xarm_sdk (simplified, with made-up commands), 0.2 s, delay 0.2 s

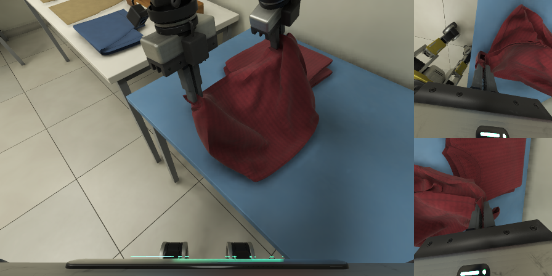R 581 -177 1004, 29 -36 -89, 63 -63 46, 5. L 389 25 1004, -11 -16 -98, 69 -72 4, 4. Base. Head 0 56. Camera 111 0 1262, 56 0 -83, 0 -100 0
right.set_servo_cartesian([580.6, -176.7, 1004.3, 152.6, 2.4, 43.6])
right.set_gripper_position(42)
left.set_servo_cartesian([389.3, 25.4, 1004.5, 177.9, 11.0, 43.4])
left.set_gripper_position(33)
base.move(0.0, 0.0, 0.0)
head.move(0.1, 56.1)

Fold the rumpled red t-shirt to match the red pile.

right.set_servo_cartesian([551.8, -207.6, 1036.5, 151.5, 0.5, 43.7])
right.set_gripper_position(33)
left.set_servo_cartesian([358.9, -4.1, 1036.8, 176.8, 8.7, 43.5])
left.set_gripper_position(0)
